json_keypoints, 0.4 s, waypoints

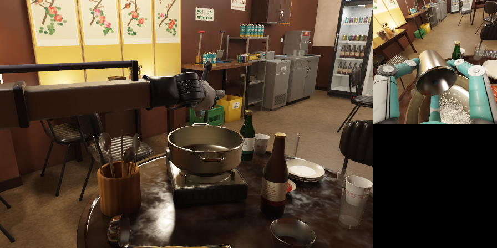R 203 1041 303, -47 83 -31, 75 18 -64, 54, tips 0 -39 146, 27 18 145, -28 17 145. Camera 821 360 513, -69 66 -31, 69 73 0
{"arm": {"points": [258.7, 942.1, 340.6, 174.9, 1034.6, 327.0, 230.2, 1048.2, 279.8], "thumb": [0.0, -39.4, 146.1], "index": [27.4, 17.8, 144.9], "middle": [-27.7, 17.3, 144.9]}}

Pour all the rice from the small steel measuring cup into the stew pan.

{"arm": {"points": [251.5, 935.2, 326.8, 183.3, 1030.6, 287.6, 237.2, 1041.5, 265.4], "thumb": [0.0, -7.2, 133.5], "index": [-5.1, -3.4, 125.5], "middle": [5.4, -2.9, 125.4]}}
